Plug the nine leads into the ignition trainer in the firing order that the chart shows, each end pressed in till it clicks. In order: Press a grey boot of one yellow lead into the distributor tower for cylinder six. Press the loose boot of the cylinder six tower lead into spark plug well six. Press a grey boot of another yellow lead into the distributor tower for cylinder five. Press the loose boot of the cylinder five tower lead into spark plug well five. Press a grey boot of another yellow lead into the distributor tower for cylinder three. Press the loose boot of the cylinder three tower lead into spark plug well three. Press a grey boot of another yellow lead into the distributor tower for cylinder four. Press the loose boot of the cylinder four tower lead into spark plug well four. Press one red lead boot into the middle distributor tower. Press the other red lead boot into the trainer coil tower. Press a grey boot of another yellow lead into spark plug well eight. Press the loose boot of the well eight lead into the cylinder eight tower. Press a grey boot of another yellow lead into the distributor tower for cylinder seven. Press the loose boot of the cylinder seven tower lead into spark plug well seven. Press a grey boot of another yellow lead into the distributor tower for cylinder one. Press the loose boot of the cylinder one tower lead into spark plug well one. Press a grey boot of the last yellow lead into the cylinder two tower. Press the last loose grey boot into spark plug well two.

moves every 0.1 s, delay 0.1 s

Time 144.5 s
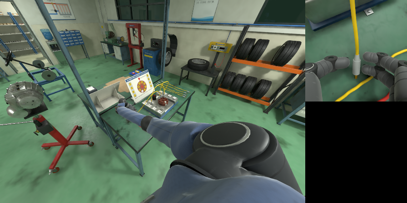C540 R455728467548586518532502405025t500475658i515523661m485523661e494646364 E460539

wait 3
R501496498
hold
R501496498
hold
hold
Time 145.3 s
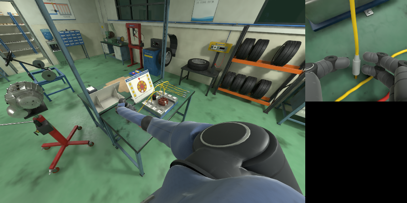C540 R455727467549586518532502405025t500475658i515523661m485523661e495646364 E460539

Rt500504500i500495499m500495499
Rt500505500i500494499
Rm500495500
Rt500503500i500495500m500495500
Rt500503500i500495500m500495500
Rt500498500i500495500m500501500
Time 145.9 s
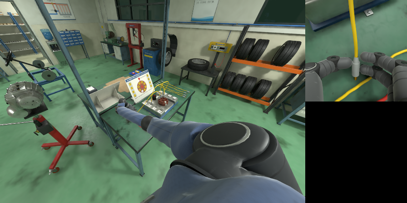C540 R455727467549586518532502405015t500480658i515517660m485518660e495646364 E460539

Ri500495500m500502500
Rt500503498i500498499m500497498
Rt500512495i500494496m500490496
Rt500518491i500489493m500485493
R501495498t500518490i500487492m500484492
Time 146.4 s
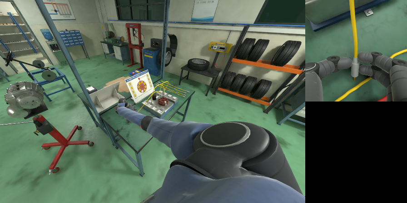C540 R455727467549586518532502405009t500482658i515512659m485515660e495646364 E460539

R501485498i500486492
R501473498500498500500t500517490m500484492
R501463499500491499500
R504459499501483498500e550498521
R513466499502478496500e561504516
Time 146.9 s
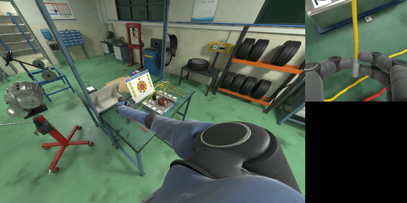C540 R455716467547585524541502409008t500483657i515512659m485515660e511643372 E460539

R522477500504477494500e558507507
R528490501506477492500
R532496502507477491500
R535496501509477492500
R535490499511478493500
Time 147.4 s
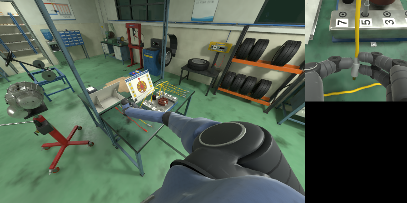C540 R466709468543577548573502432008t500483657i515512659m485515660e537646374 E460539

R534483495513479493500
R531476491514479493500
R528470489514479494500
R528468488515479494500
R529473491515481496500
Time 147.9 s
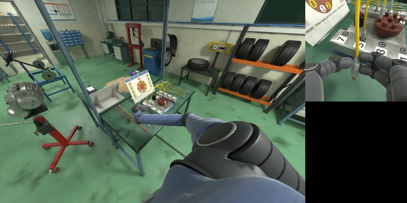C540 R484698466523556580596502471008t500483657i515512659m485515660e580645368 E460539

R530480494514483497500
R534487497514484498500e568483478
R540495502515483498500e570468484
R544502507516481499500e566459488
R545508513517480500500e555457492
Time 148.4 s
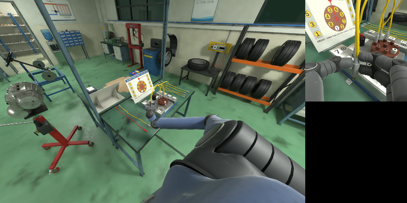C540 R500690466501535594600500499008t500483657i515512659m485515660e609637359 E460539

R538512518516480501500
R520515526515481501500
R502515529512485501500
R494514526506492501500
R493509518
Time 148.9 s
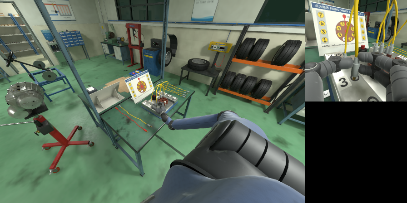C540 R513698480469508595595496532008t500483657i515512659m485515660e620629357 E460539

R497503508500499500500
hold
hold
hold
hold
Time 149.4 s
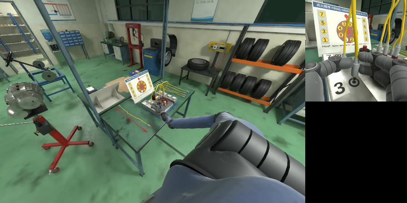C540 R512700483467507594594497533008t500483657i515512659m485515660e619630357 E460539

hold
R498499499
R498499500
R499499499
hold
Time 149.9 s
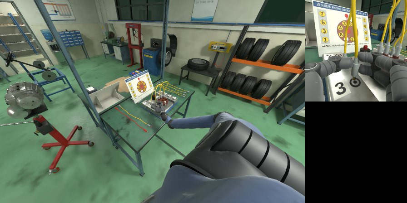C540 R512700484467507594594497533008t500483657i515512659m485515660e618630357 E460539

hold
hold
R500498501498500499500
R500499502496500497500
R500501501
R500504499e497499503
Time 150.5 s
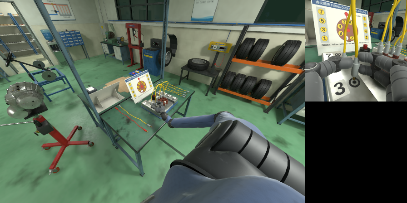C540 R512701484467511594594496533008t500483657i515512659m485515660e619629358 E460539

R500504498e497501502
R500503499
hold
R500499498
hold
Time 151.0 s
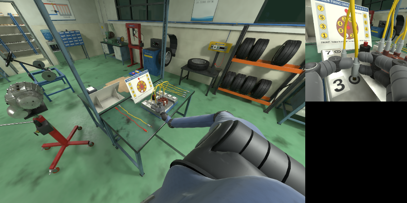C540 R512703484467512594594495533008t500483657i515512659m485515660e618629359 E460539

hold
hold
hold
R500502499
R500506499
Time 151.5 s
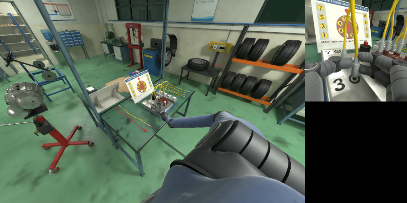C540 R512703484467512594594495533008t500483657i515512659m485515660e618629358 E460539

R499508498
R499509498
R500508499
R500508498
R500507498
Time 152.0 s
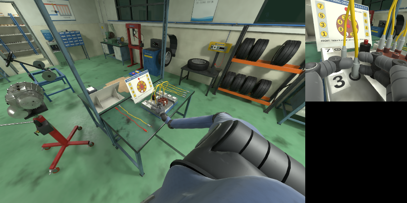C540 R512707485467512594594495533008t500483657i515512659m485515660e616632358 E460539

R499504498
R499500498
R499496498
hold
hold
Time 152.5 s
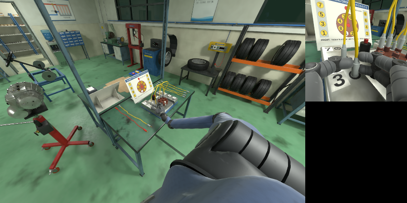C540 R512706484467512594594495533008t500483657i515512659m485515660e617631358 E460539

R499496498
Rt500512493i500492495m500489494
Rt500501499i500503499m500499498
Rt500493502i500510501m500507500
Rt500492502i500511501m500507500
